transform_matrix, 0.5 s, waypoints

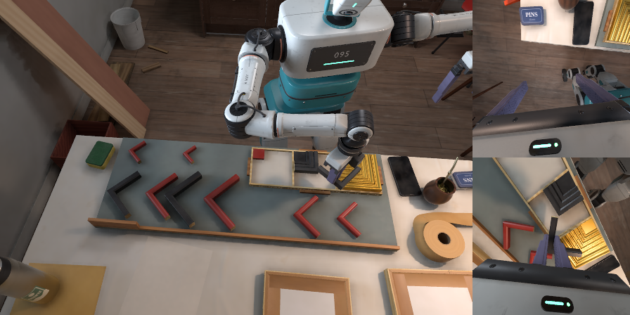R 458 -75 102, 1 1 -100, -55 84 0, 15. L 291 365 212, 0 0 -100, 0 -100 0, 128. Base. Camera 871 -448 975, -52 8 -85, 16 99 -1
right matrix: -0.837 -0.547 0.013 0.458 -0.547 0.837 0.008 -0.075 -0.016 -0.001 -1.000 0.102; gripper: 0.015
left matrix: 1.000 0.001 0.000 0.291 0.001 -1.000 -0.002 0.365 0.000 0.002 -1.000 0.212; gripper: 0.128
base: 0.000 0.000 0.000

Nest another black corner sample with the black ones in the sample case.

right matrix: -0.283 -0.959 0.000 0.413 -0.959 0.283 0.002 -0.114 -0.002 0.001 -1.000 0.086; gripper: 0.010
left matrix: 1.000 0.001 0.000 0.291 0.001 -1.000 0.000 0.365 0.000 0.000 -1.000 0.212
base: -0.001 0.000 0.000
